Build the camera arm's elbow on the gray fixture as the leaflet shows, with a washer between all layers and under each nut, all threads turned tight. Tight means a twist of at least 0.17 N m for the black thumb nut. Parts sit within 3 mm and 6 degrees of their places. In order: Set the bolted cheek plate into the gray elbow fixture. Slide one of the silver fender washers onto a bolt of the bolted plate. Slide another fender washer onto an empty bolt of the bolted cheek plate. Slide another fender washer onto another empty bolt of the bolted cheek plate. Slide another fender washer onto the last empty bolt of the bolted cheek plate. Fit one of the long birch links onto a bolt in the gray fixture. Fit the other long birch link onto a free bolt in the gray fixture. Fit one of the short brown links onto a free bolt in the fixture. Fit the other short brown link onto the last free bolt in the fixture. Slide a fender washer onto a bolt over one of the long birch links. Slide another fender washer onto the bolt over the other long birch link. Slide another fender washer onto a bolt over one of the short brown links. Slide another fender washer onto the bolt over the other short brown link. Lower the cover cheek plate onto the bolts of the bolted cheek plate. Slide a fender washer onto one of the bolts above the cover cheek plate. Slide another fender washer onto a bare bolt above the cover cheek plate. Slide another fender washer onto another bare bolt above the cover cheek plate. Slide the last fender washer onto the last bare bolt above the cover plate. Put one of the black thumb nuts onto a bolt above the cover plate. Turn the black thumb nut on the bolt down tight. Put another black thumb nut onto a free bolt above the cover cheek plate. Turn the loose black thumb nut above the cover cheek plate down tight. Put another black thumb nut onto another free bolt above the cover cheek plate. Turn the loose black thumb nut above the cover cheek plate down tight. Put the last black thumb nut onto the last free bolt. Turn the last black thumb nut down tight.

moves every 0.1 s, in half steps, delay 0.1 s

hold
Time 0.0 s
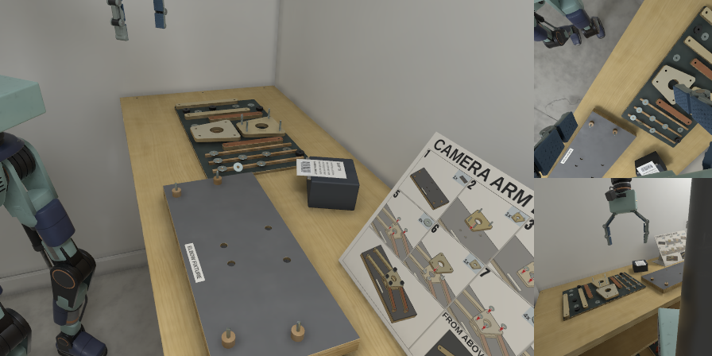C533 R429554483500600500534500594138e352459449

hold
hold
Re502500492
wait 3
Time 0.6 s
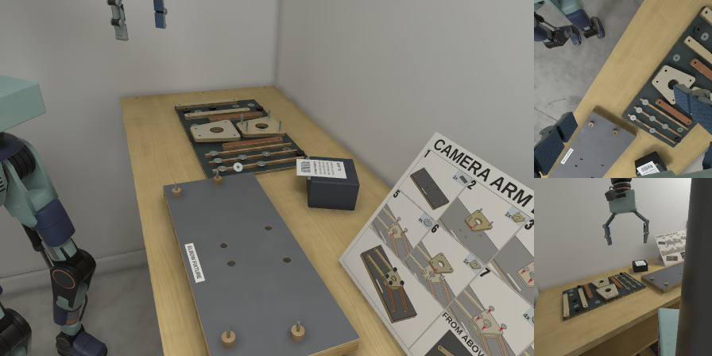C533 R430554482501600500534500594138e352459448

hold
hold
B500500501
B502499507
B504497518
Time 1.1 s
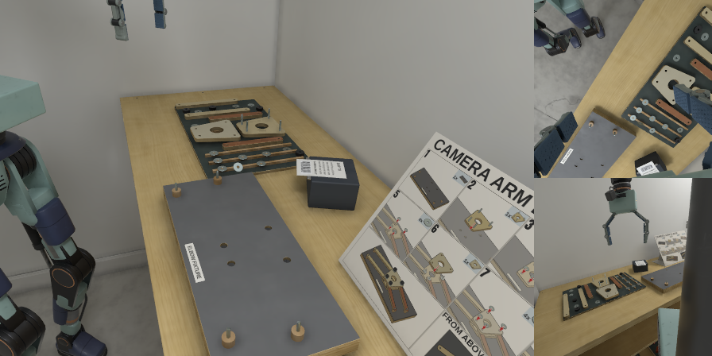C533 R429554483500600500533500594138e352459448

B507495531
B509493543
B511492553
B513491561
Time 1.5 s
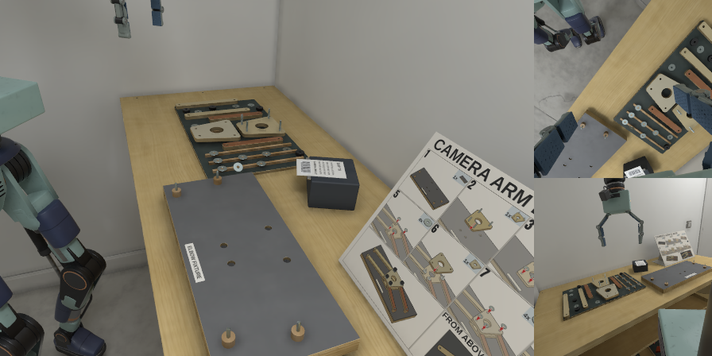C533 R427554490500600500523500597138e354459448

B515490568
B516489573
B517489575
B517489577
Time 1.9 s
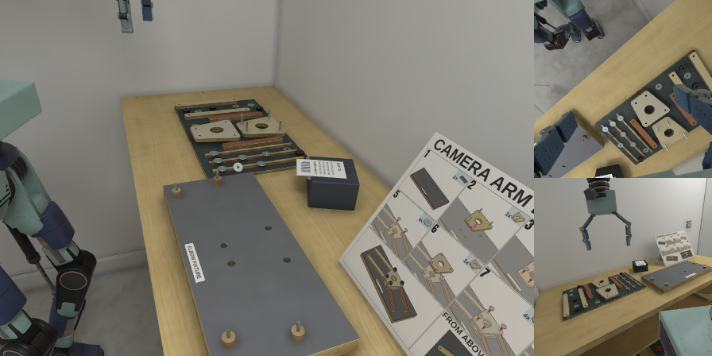C533 R421554503500600500503500600138e357459447

B517489576
B516489573
B515490568
B513491560
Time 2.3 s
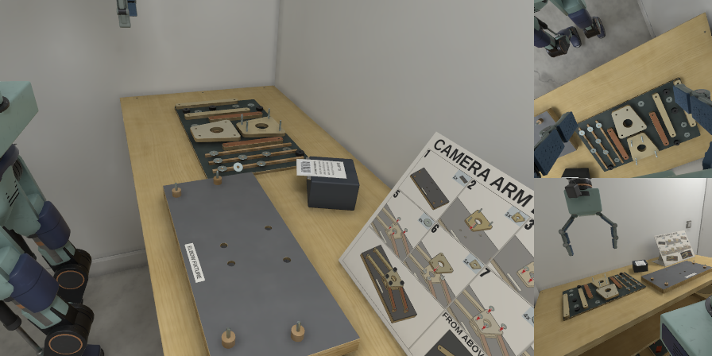C533 R411554516500600500480500598138e362459447

B511492551
B509494541
B506496530
B503497518
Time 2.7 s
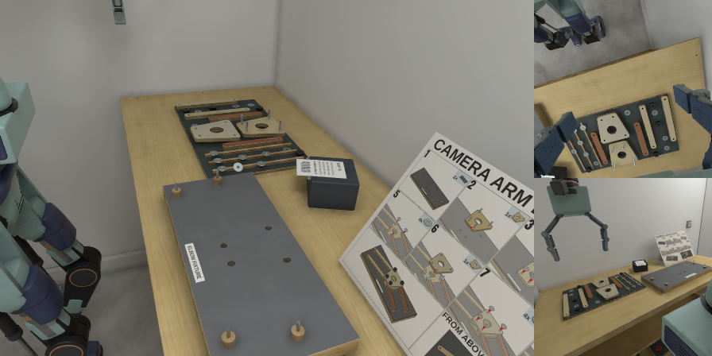C533 R403554523500600500466500594138e365459447

hold
hold
hold
hold
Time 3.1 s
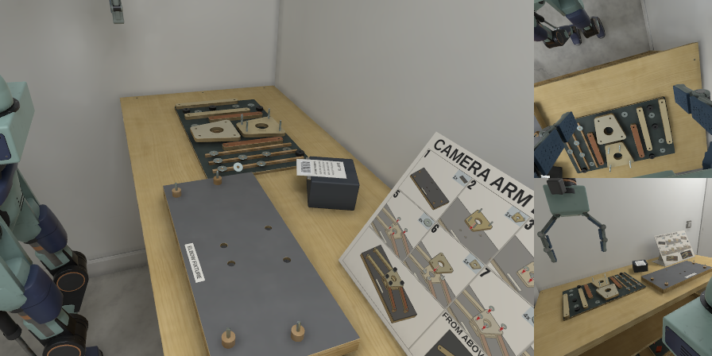C533 R401554524500600500464500593138e365459447

hold
R520510501500498500495
R542524504500498498486
R568538510502496498500
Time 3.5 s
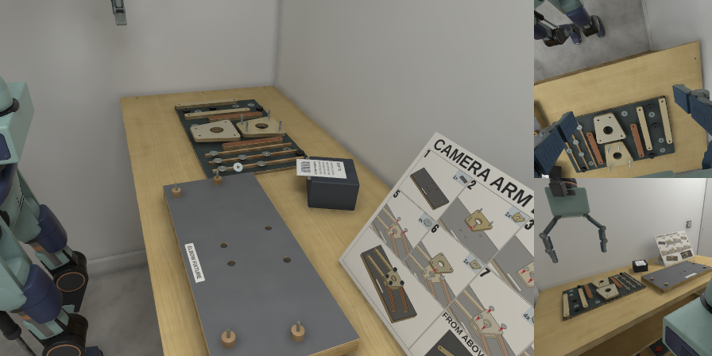C533 R404555524500600500464500593134e366459448

R583546513502494496485
R593552511502494496500
R595554512502494496486
R593552511502494496500
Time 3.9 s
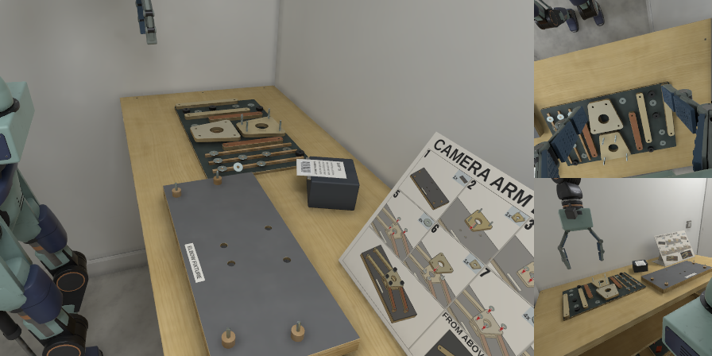C533 R422565526502600501460500592113e374462456

R593552511502494494487
R593552511502494494500
R595552512502494494487
R595552512502496494500
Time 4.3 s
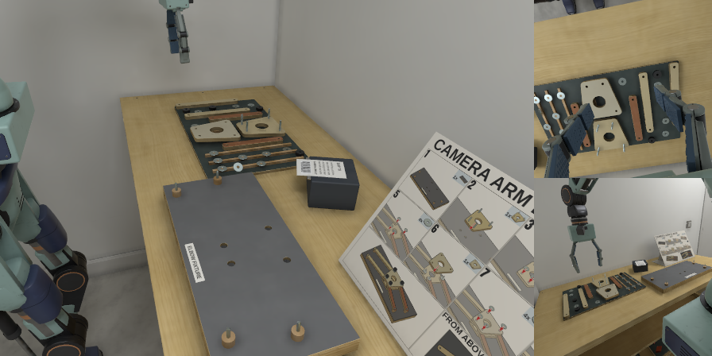C533 R443577529505600502456500590094e387469465

R593552511504496494486
R593550511504494496500
R595552512502494496486
R595554514502494494500
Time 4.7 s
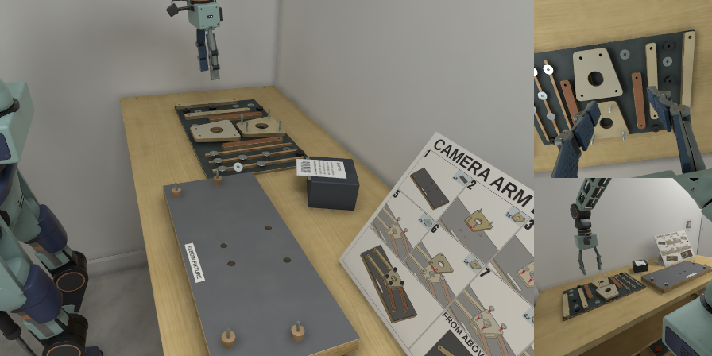C533 R464588531507600504452500588075e400479472

R591552513504494494487
R593550511504494494500
R591552511504494494490
R582560511
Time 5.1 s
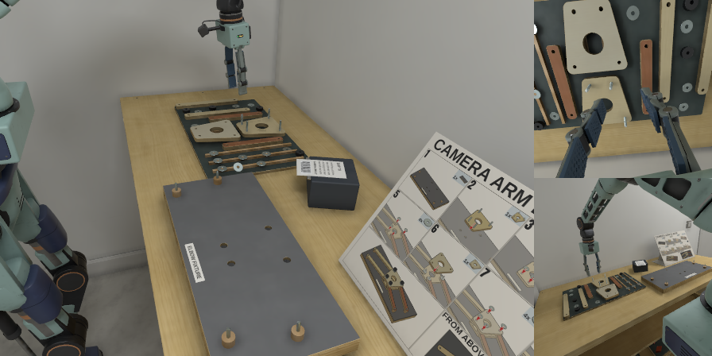C533 R484599533510599506448500585056e414494476

R564564510502496496500
R538554506
R512536505
R500516502
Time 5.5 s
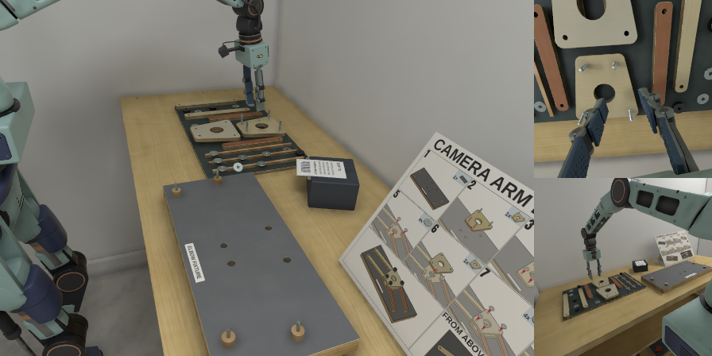C533 R496612535511599507446500584051e423510479

R498506500
hold
R500500502
hold
hold
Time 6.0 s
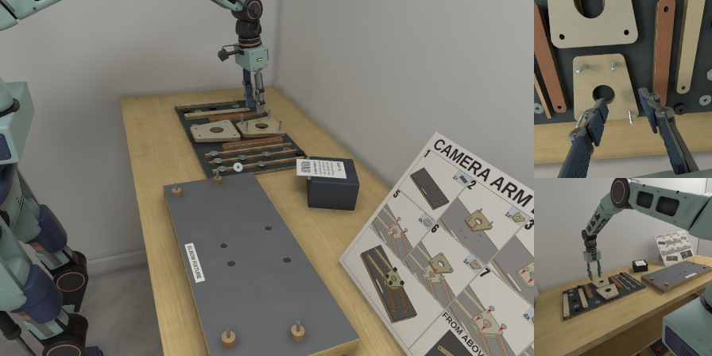C533 R495613535512599507446500584051e423511480

R502516500
R502534500
R504548500
R504550500
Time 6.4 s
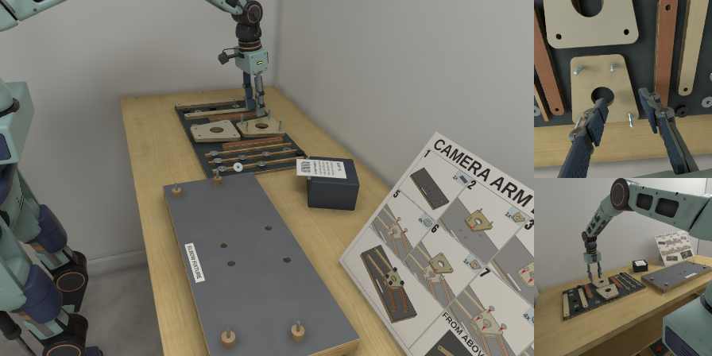C533 R496617535512599507446500584051e424513480

R502540500
R500526500
R500512500
hold
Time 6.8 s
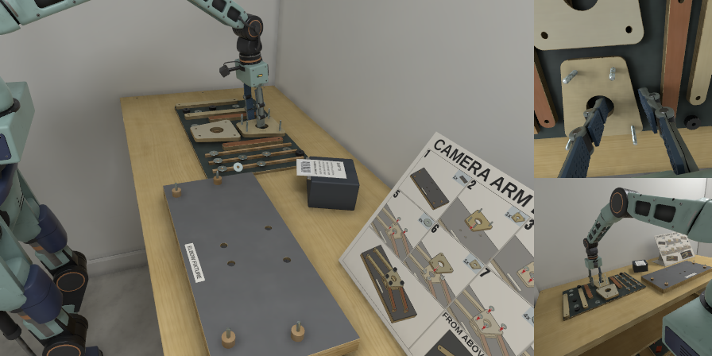C533 R496625535511599507446500584051e426518481

R500502500
R500500500500500500477
hold
hold
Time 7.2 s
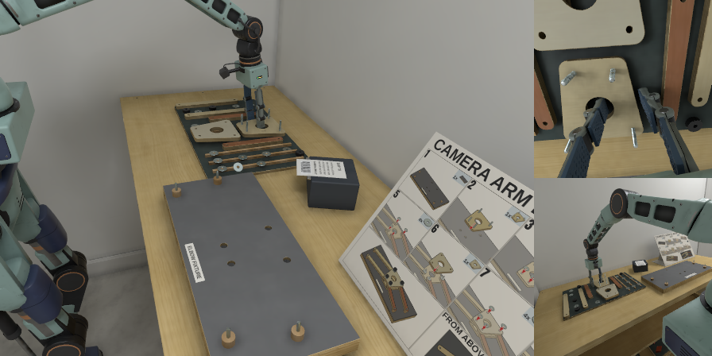C533 R496626535512599507446500584051e426519481

hold
hold
hold
hold
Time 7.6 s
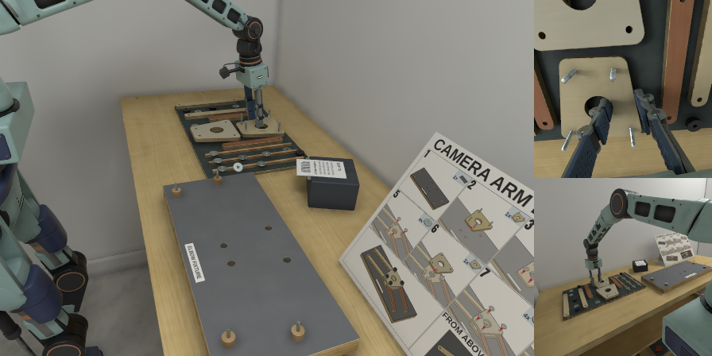C533 R496626535511599508446500584037e426519481

hold
R500478500
R500452498
R500420492
R499406480
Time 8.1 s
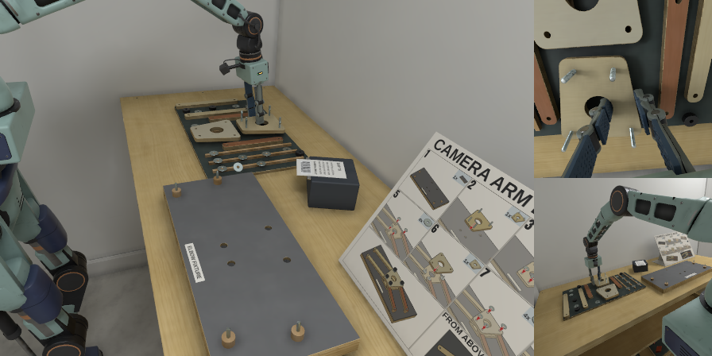C533 R496621535512599508446500584037e425516480

R501420450
R501452416
R504478398
R504492392
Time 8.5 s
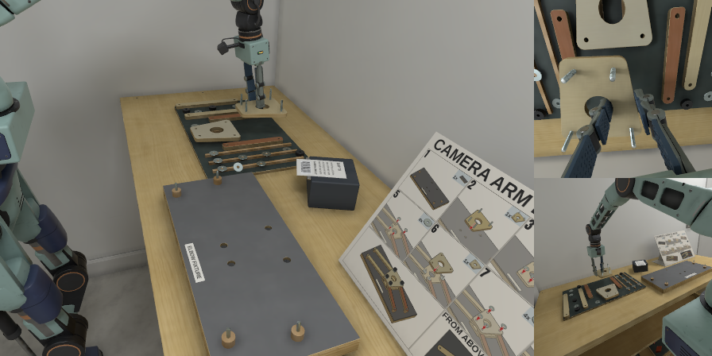C533 R496606525512599508446500584037e422502473

R502500392
R502500392
R502498390
R502498392
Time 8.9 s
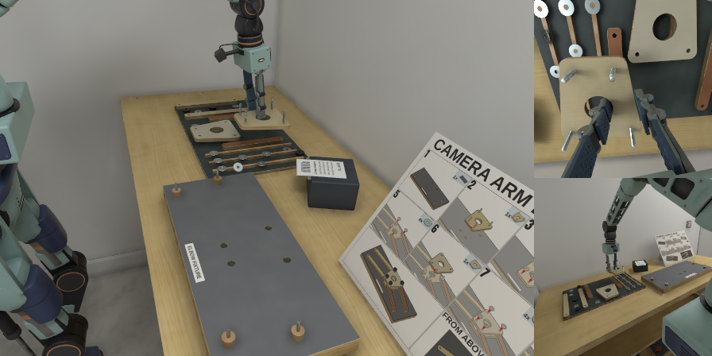C533 R497605501512599508446500584037e422492460

R504500392
R504500392
R502498392
R502498392
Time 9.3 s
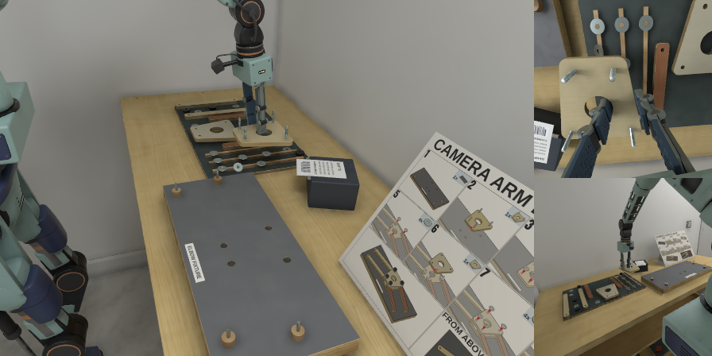C533 R498605477512599508446500584037e421487447

R502500390
R502500392
R502498392
R502498392
